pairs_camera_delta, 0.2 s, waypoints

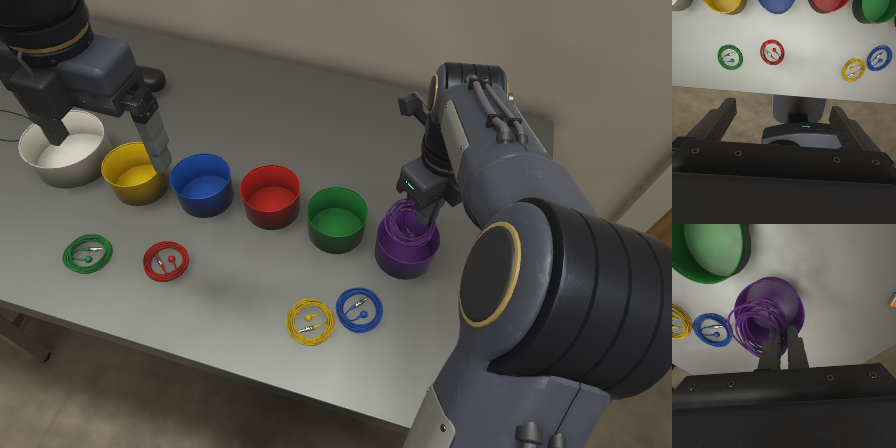R 136 -15 700, -3 56 83, 82 -46 34, 8. L -235 -82 484, -4 56 83, 96 25 -13, 110. Camera 679, 4 -56 -83

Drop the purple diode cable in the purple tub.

R: position x=-1 y=+14 z=+20 rotation rx=+0.1 ry=+0.0 rz=+0.0 grip=-2 | L: position x=+0 y=+0 z=+0
